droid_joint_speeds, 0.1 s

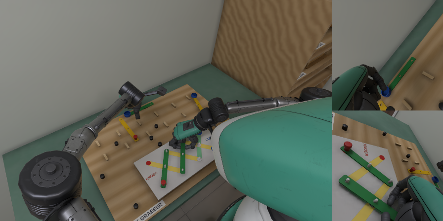R joints 69 64 -71 131 67 -56 14, 410 -93 834, -4 1 -100, 60 80 -2, 6, tips 18 31 107, 18 60 108, 7 45 62, -10 42 56, -22 42 51. L joints 110 19 -106 80 72 -52 51, 633 -25 886, 0 0 -100, -94 35 0, 19, tips 17 -23 107, 17 -71 108, 7 -44 74, -10 -40 66, -22 -39 59. Torso joints 190. Base. Camera 109 220 1502, 54 -41 -73, -59 -81 2

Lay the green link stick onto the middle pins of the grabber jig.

[-0.03, -0.01, -0.02, -0.03, -0.03, 0.03, -0.02, 1.00, 0.000, 0.000, 0.000, 0.000, 0.000, 0.000, 0.000, 0.000, 0.000, 0.000, 0.000, 0.000, 0.000, 0.000, 0.000, 0.00, 0.00, 0.00, -0.01, 0.00, 0.00, -0.01, 0.81, 0.000, 0.000, 0.000, 0.000, 0.000, 0.000, 0.000, 0.000, 0.000, 0.000, 0.000, 0.000, 0.000, 0.000, 0.000, 0.000, 0.000, 0.000, 0.00]
